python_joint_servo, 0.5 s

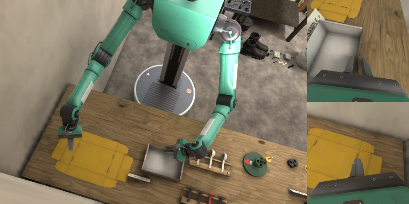R joints 54 16 -24 47 -141 57 -31, 895 -279 889, 62 21 -76, 51 -84 17, 0. L joints 37 24 -23 74 -109 85 -66, 688 197 855, 10 -65 -76, -99 -14 0, 24. Torso joints 678. Base. Camera 1045 135 2097, -43 -9 -90, -39 92 9
right.servo_j([0.944, 0.279, -0.422, 0.828, -2.462, 0.991, -0.542])
right.gripper.move(0.000)
left.servo_j([0.644, 0.420, -0.397, 1.292, -1.910, 1.488, -1.149])
left.gripper.move(0.024)
torso.move(0.678)
base.move(0.000, 0.000, 0.000)

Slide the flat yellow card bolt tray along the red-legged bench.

right.servo_j([0.944, 0.279, -0.422, 0.829, -2.461, 0.992, -0.542])
left.servo_j([0.673, 0.427, -0.383, 1.354, -1.904, 1.544, -1.079])
left.gripper.move(0.030)
torso.move(0.677)
